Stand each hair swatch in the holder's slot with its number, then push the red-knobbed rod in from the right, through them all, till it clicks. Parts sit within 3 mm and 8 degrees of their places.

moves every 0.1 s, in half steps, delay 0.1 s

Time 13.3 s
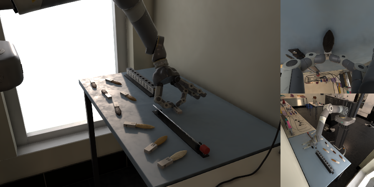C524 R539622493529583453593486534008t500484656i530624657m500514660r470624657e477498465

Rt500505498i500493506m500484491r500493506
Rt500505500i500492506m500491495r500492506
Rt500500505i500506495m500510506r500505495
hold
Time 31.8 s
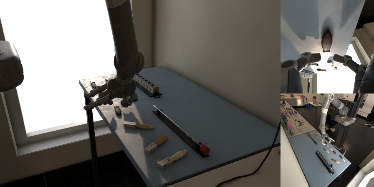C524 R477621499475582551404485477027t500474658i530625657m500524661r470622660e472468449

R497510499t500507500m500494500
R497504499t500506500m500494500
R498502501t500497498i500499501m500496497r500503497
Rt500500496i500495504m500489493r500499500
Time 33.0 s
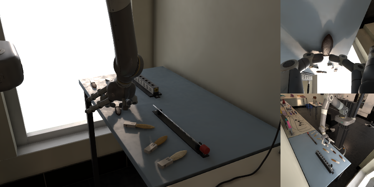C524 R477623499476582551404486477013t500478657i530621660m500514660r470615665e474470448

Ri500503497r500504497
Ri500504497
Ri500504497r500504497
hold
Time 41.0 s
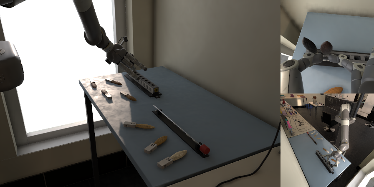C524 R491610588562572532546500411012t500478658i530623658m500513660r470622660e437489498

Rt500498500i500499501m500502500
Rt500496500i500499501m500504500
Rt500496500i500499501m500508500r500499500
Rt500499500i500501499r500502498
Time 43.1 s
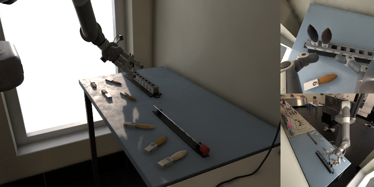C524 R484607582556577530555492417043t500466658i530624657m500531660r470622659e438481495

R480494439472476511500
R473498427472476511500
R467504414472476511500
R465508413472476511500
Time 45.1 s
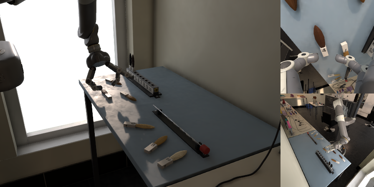C524 R464615532530590469594476523043t500465658i530624657m500531660r470622659e454482484

R497506497472476503500
R499504498478482503500
hold
hold
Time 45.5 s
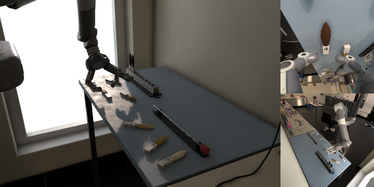C524 R463616531534584457589486543043t500465658i530624657m500531660r470622659e451490489

hold
hold
R498518501t500507500m500495500r500503497
R497534499t500514500m500488500
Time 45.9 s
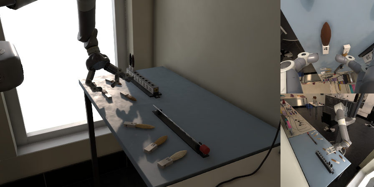C524 R463616531534584457589487544043t500465658i530624657m500531660r470622659e451490489

R497534499499500498500m500488500
R500522500t500510500m500488500r500503497
R500512500t500507500m500495500
R503504501t500506500m500495500
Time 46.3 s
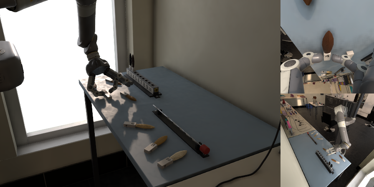C524 R463623531534583456589486544019t500478658i530624657m500520660r470621660e451495492

Rt500496498m500497498
Rt500496498i500496503m500495497r500502498
Rt500500498i500494505m500491497r500500499
Ri500494505m500494499r500499500
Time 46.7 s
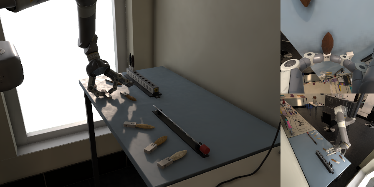C524 R463623531534583457589486544015t500478658i530624658m500516659r470620661e451496492

Ri500495504
Rt500504498i500494504m500495498r500502498
Rt500505498i500494504m500493497r500503498
Ri500495504m500492497r500503498
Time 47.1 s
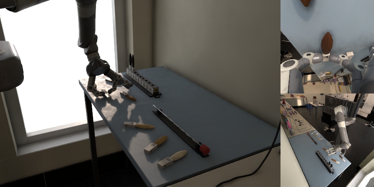C524 R463623531534583457589486544014t500478658i530617663m500514660r470614666e451496492

hold
Rt500506497i500495503m500491496r500500499
Rt500507497i500495503m500490495r500499501
Ri500495503m500489495r500498502
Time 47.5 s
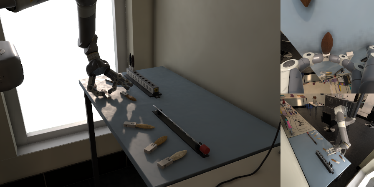C524 R463623531534583457589486544013t500478658i530611667m500514660r470616664e451496492

Rt500508496i500495503r500494504
Ri500507495m500488494r500504497
Ri500510493
hold
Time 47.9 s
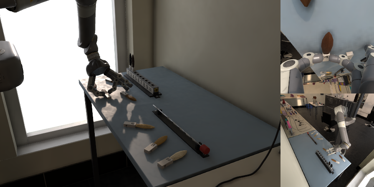C524 R463623531535583457589486544013t500478658i530609669m500514660r470612667e451495492

Ri500509493r500504497
Ri500509492r500504497
hold
Rr500503497
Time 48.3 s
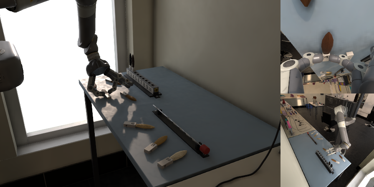C524 R463623531534583457589486544013t500478658i530621659m500514660r470620661e451496492

hold
hold
hold
R501490497
R501478497502500499500
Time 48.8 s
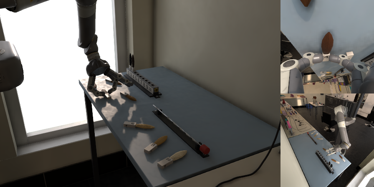C524 R463623531534583457589486544013t500478658i530626655m500514660r470620662e451496492

R502476499513506496500
R500480500525512492500e513456475
R503480501528514491500
R505478503530516490500
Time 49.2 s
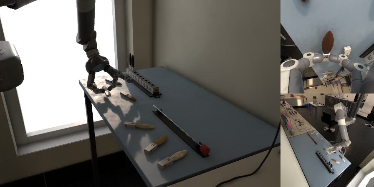C524 R463619531536586464590479538013t500478658i530626655m500514660r470619662e452488488

R504476505532516489500
R507476508532516489500
R509474509530514490500
R511474513530514490500
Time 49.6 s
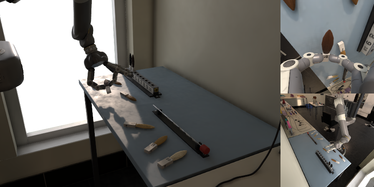C524 R465614533539590481591464519013t500478658i530626655m500514660r470619662e452477483

R510472518530516490500
R513470521530516490500
R518468528530516490500
R520466535530516490500
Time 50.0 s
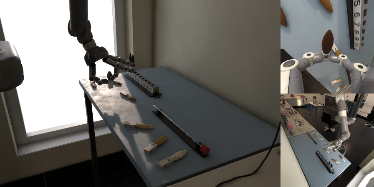C524 R467607537545589497589455499013t500478658i530626655m500514660r470619662e449468479

R526464546530516490500
R531464555530518490500
R537464568530518488500
R540466577530518488500e491512518
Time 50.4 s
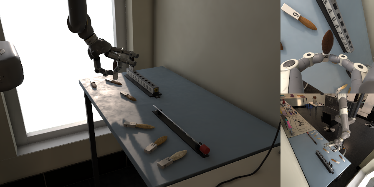C524 R473599547552585511584451476013t500478658i530626655m500514660r470619662e445463479

R540474575529516486500
R538480570531516485500
R528488558531516485500
R522492547530514484500
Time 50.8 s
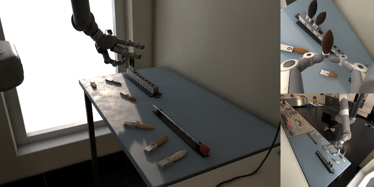C524 R482593564562576521574452453013t500478658i530626655m500514660r470619662e442467484

R519496538530514484500
R517500532530514484500
R515504525530514484500
R513506521530514484500
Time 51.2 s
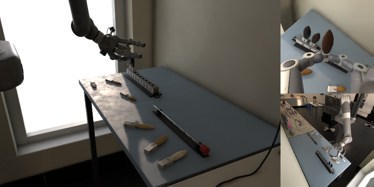C524 R487592574573562529563458435013t500478658i530626655m500514660r470619662e438473490

R513508519530514484500
R509510516530512484500e486546528
R509512514530512484500
R510514511531514485500
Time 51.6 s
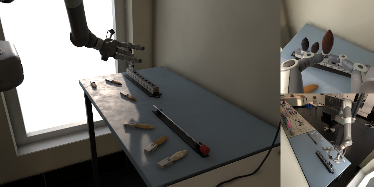C524 R490593578582546533550468420013t500478658i530626655m500514660r470619662e434481496

R509518508533514485500
R506520506529512486500
R505512503518508490500
hold
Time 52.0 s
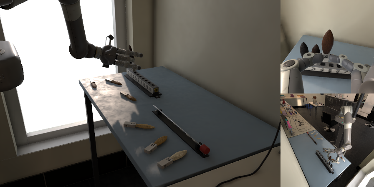C524 R492596580590530533539484409013t500478658i530626655m500514660r470619662e430494502

R501500497
hold
hold
hold
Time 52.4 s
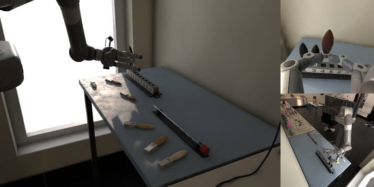C524 R492597580591527533538486408013t500478658i530626655m500514660r470619662e429496503

R500520500499504492500
R501540502499506485500
R499542503
R500526500501502496500
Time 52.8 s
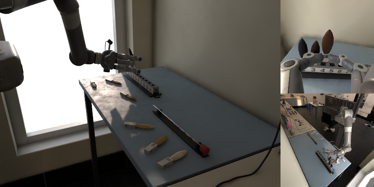C524 R492601581593522531535483408013t500478658i530626655m500514660r470619662e427503505

R501514496
R499510498
R496504501
R496502501501500502500
